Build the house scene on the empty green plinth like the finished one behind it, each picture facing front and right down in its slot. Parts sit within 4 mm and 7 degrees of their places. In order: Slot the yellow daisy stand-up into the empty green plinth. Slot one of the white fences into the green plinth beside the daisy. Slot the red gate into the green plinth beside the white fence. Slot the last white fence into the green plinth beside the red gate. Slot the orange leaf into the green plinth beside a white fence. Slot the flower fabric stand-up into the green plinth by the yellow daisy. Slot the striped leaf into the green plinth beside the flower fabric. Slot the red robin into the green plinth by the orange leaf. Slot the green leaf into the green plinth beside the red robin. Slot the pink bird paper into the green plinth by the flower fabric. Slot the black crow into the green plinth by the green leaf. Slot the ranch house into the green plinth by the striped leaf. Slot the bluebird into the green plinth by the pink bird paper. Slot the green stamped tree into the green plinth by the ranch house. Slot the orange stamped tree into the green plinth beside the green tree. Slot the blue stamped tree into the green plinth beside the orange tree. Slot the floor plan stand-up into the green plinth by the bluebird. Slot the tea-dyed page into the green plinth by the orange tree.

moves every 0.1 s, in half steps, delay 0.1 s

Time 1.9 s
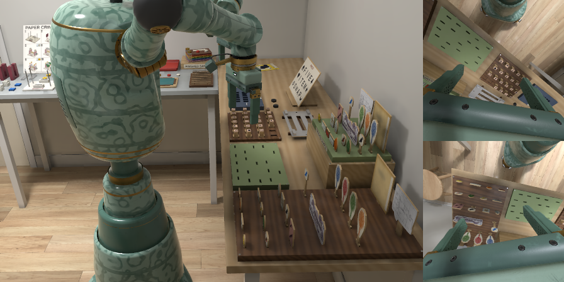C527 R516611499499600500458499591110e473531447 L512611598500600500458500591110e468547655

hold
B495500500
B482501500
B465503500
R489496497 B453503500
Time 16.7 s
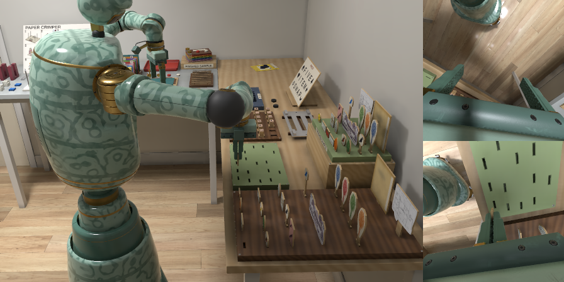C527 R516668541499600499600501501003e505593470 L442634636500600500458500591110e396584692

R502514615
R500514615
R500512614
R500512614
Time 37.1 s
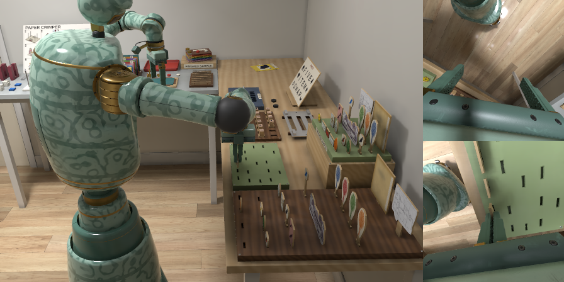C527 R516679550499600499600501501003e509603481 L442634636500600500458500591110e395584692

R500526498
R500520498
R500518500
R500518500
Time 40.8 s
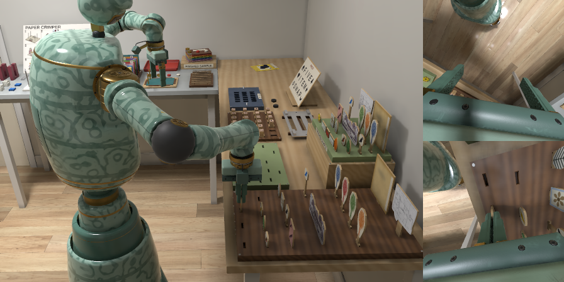C527 R516675494499600500600501501003e475598438 L442634636500600500458500591110e395584692

R499414513
R500436541
R500468572
R501500593e572496550
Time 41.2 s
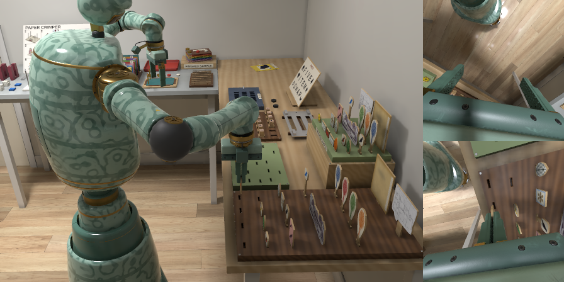C527 R516663499500600500600500501003e475596438 L441634636500600500458500591110e395584692

R502518597e575498560
R502524597e575500570
R499526595
R501528593
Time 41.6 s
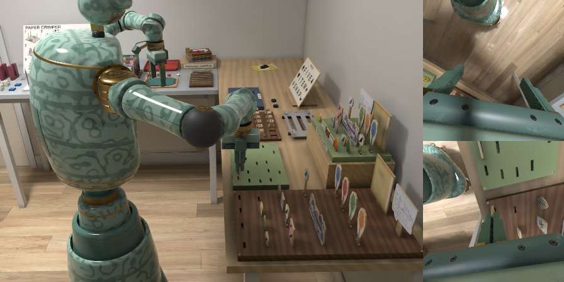C527 R516667522499600499600501501003e495597455 L442634636500600500458500591110e396584692

R501528586
R501526570
R499522546
R500514523
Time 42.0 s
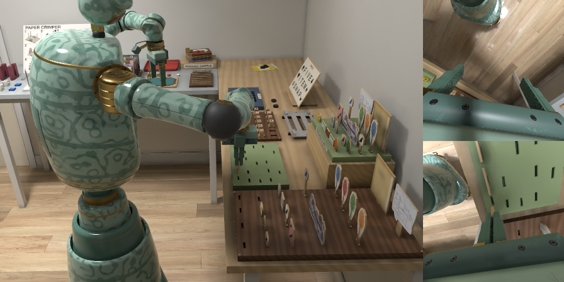C527 R516672536499600499600501501003e503600468 L442634636500600500458500591110e396584692

hold
R500500500
hold
R498502500
R498514499
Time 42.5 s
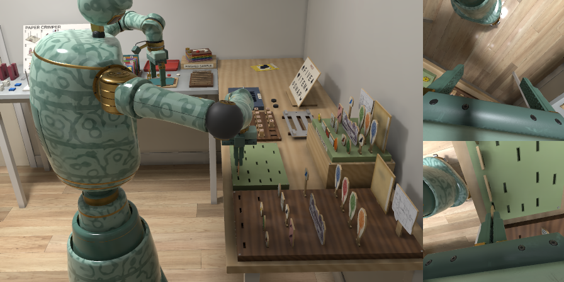C527 R516673537499600500600501501003e504600468 L442634636500600500458500591110e395584692

R500526498
R500528498
R500522500
R498518500
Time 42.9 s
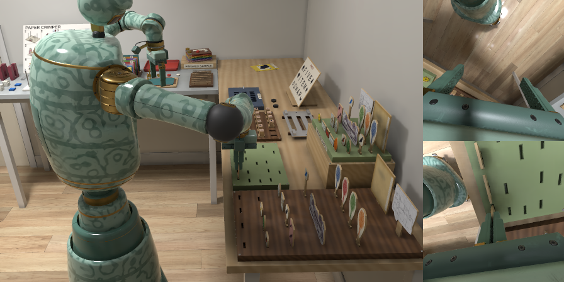C527 R516678537499600499600501501003e504602469 L442634636500600500458500591110e395584692

R498518500
R500510500
hold
hold
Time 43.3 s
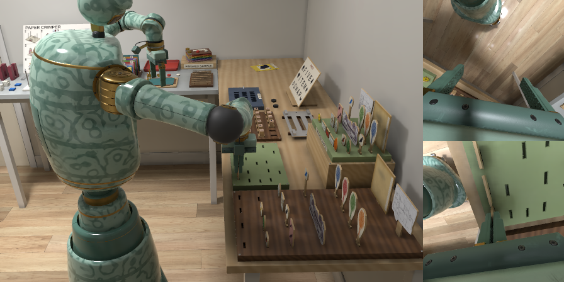C527 R516680537499600499600501501003e504604470 L442634636500600500458500591110e395584692

hold
R500504500500502500515
hold
R500504498500500500500
hold
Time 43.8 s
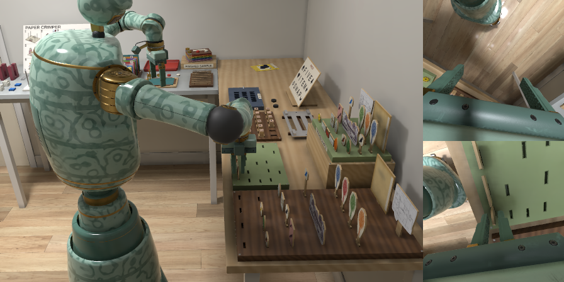C527 R516681538499600499600501500018e504604470 L442634636500600500458500591110e395584692

R500482498
R501452498
R512434483
R531434457
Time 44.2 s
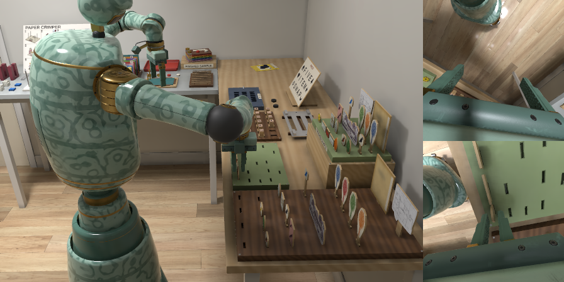C527 R517675537499600500600501500018e503600467 L442634636500600500458500591110e395584692

R548452430500500500503
R561474415
R565490407
R565494407
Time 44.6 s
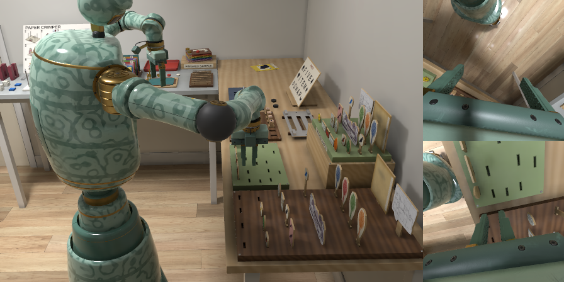C527 R527667522499600500600501500021e496597457 L442634636500600500458500591110e395584692

R565496407
R567496407
R561514415
R549544432
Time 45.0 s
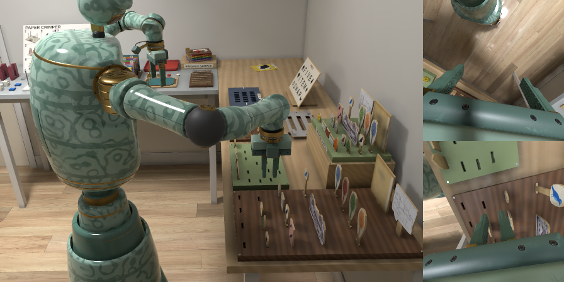C527 R541666503499600500600501500021e492597452 L442634636500600500458500591110e395584692

R530564455
R515564480
R503546495
R498522500
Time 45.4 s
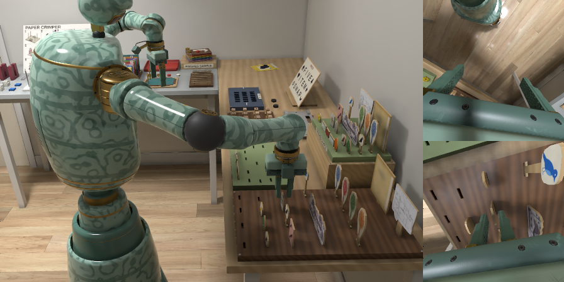C527 R547678495499600500600501500021e493600453 L442634636500600500458500591110e395584692

Re503494503
hold
hold
hold
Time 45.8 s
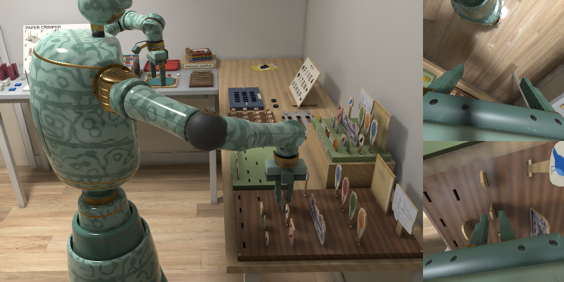C527 R547680495499600500600501500021e493599453 L442634636500600500458500591110e395584692

R500500500500500500479
hold
hold
hold
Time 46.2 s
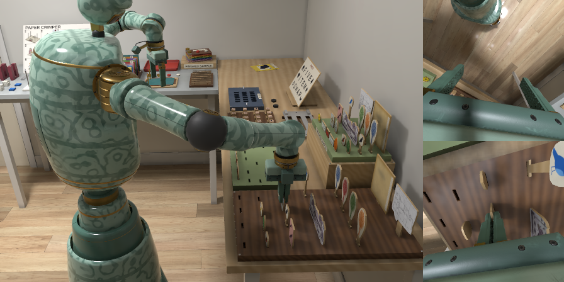C527 R547680495499600500600501500003e493600454 L442634636500600500458500591110e395584692

R498482500
R498452500
R498422507
R496402516
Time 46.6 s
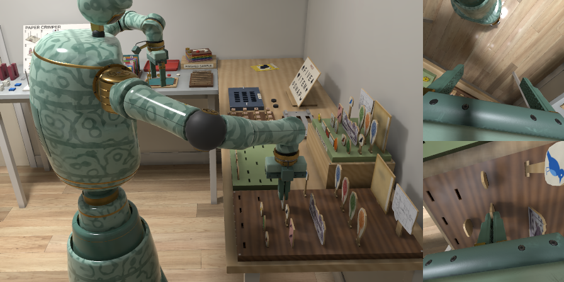C527 R547674495500600500600500500003e492597452 L442634636500600500458500591110e395584692

R489410538
R483434570
R475470599
R473498608
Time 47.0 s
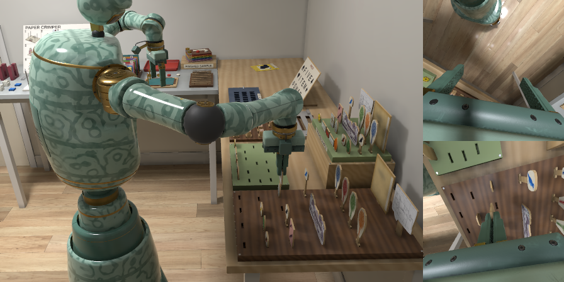C527 R544658506500600499600500500003e495593456 L442634636500600500458500591110e395584692

R472514610
R471520608
R472520612
R472520612e540506577
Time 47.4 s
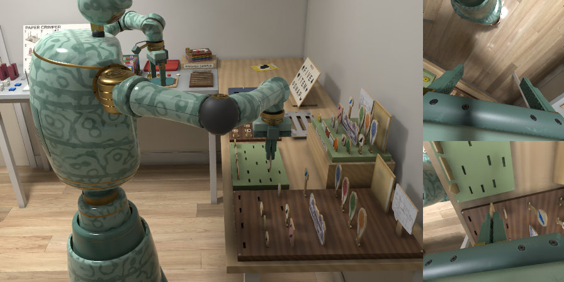C527 R539660526499600499600501500003e502594465 L442634636500600500458500591110e395584692

R472520610
R472520608
R472520608
R472520608
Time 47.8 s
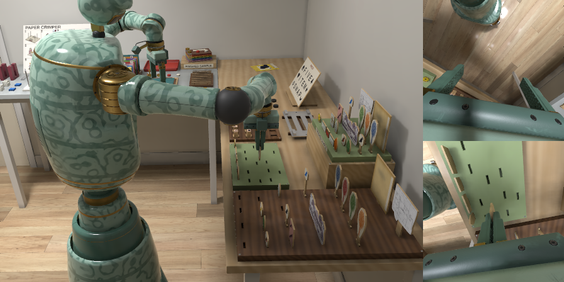C527 R533664549499600499600501500003e510596482 L442634636500600500458500591110e396584692

R472520608
R472522608
R476522595
R483522570
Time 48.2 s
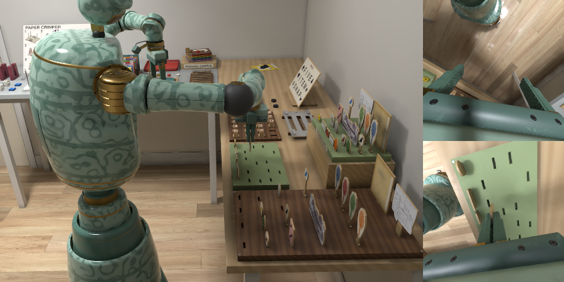C527 R527670574499600499600501500003e513601507 L442634636500600500458500591110e396584692

R490518542
R494510518
hold
hold
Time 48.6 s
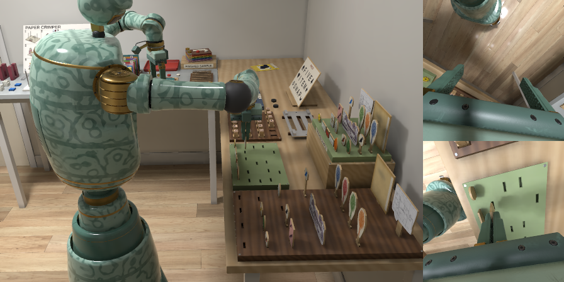C527 R525673582499600499600501500003e512603512 L442634636500600500458500591110e395584692

R500498498
hold
hold
R500496498
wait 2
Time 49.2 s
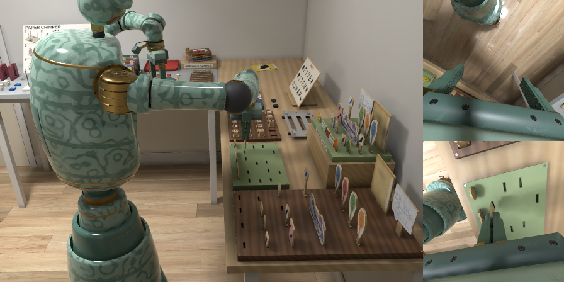C527 R525672582500600499600500500003e512603512 L442634636500600500458500591110e395584692

hold
R500514500
R500528500
R500530498
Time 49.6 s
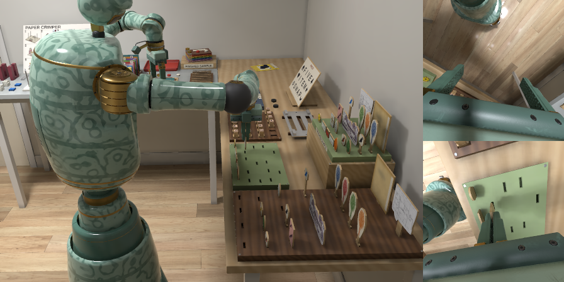C527 R525675582499600499600501500003e512604512 L442634636500600500458500591110e395584692

R500522498
R500518498
R500518500
R500512500
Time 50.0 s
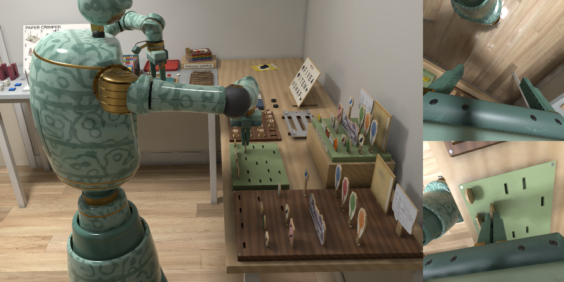C527 R525679582499600500600501500003e512606512 L442634636500600500458500591110e395584692

hold
hold
R500502498500500500515
hold
hold
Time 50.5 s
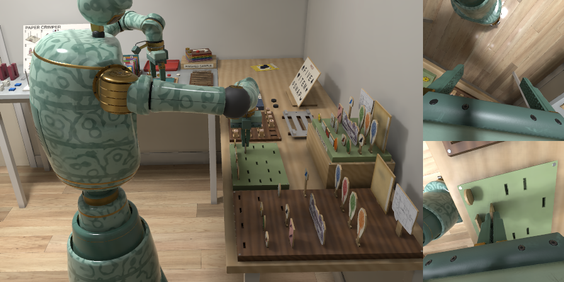C527 R525680582500600499600500500017e512607513 L442634636500600500458500591110e395584692

hold
R499484496
R501458489
R509442471
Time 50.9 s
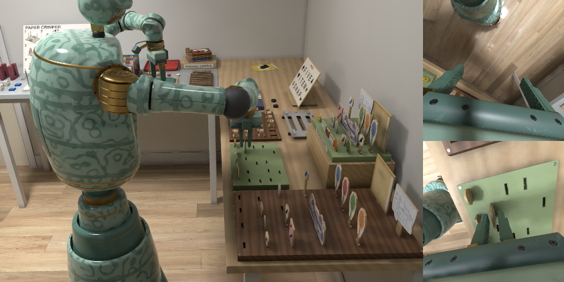C527 R525678581499600499600501500018e512605511 L442634636500600500458500591110e395584692

R517442444
R523456420
R528476404
R530492400498500500503
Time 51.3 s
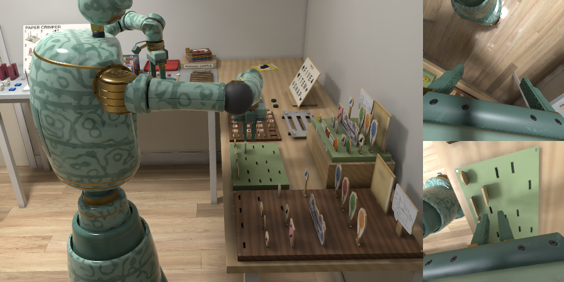C527 R529668569500600500600500500018e513599497 L442634636500600500458500591110e395584692

R532496397
R530496398
R530496398
R530498398
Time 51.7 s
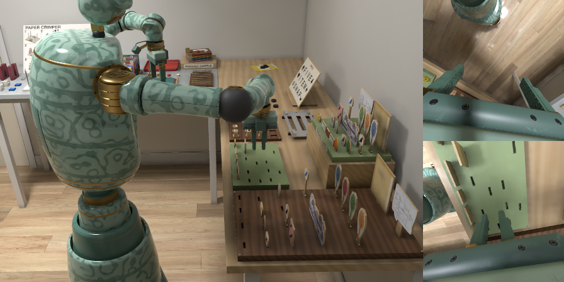C527 R536667547500600499600500500021e509597479 L442634636500600500458500591110e395584692

R530498398
R530500400
R530502400
R529518408
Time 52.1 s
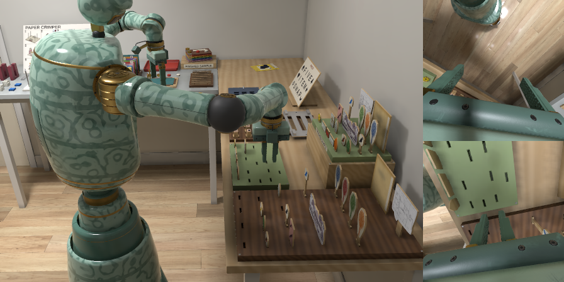C527 R542667526499600499600501501021e502597466 L442634636500600500458500591110e395584692

R522546424
R515562447
R507558471
R503538489
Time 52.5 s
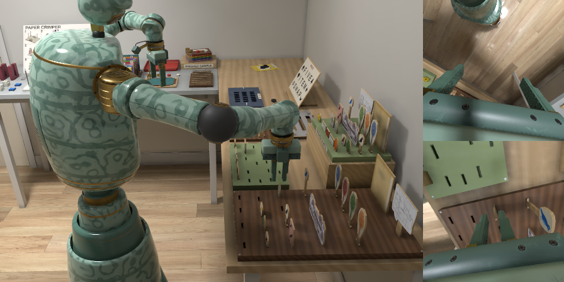C527 R546675513499600499600501500021e500599462 L442634636500600500458500591110e395584692

R499518496
hold
hold
hold
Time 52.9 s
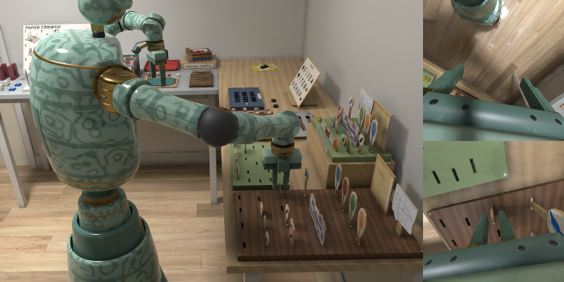C527 R547680511499600499600501500021e500601462 L442634636500600500458500591110e395584692

hold
hold
R500500502
hold
hold
R498498500
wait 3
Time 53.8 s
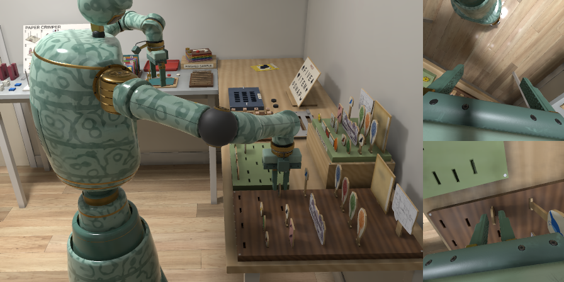C527 R547680512499600499600501500021e500601462 L442634636500600500458500591110e395584692

R498498500500500500479
hold
hold
hold
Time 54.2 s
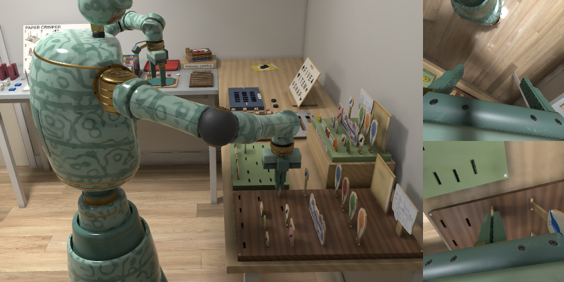C527 R547680512499600499600501500003e500601462 L442634636500600500458500591110e395584692

R500496500
R500472500
R498442500
R495414505
R490408517
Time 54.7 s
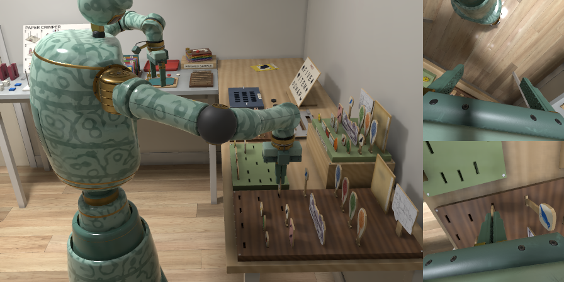C527 R546670512500600499600500500003e499598460 L442634636500600500458500591110e395584692

R482434550
R471474582
R463504598500500500500
R462516602
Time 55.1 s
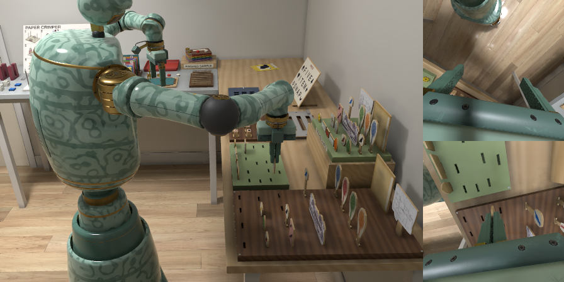C527 R541662526500600499600500500003e503595466 L442634636500600500458500591110e395584692

R462520602
R461520600
R461520600
R461522600
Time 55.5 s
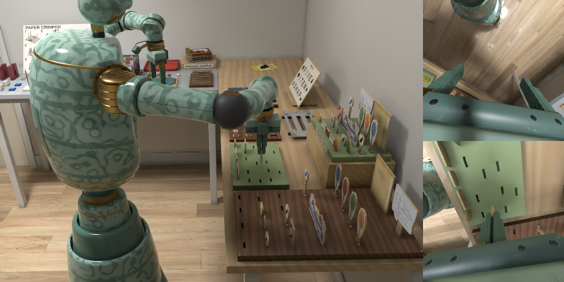C527 R534666545500600499600500500003e508597477 L442634636500600500458500591110e396584692

R463522598
R464524594
R471522575
R480520552
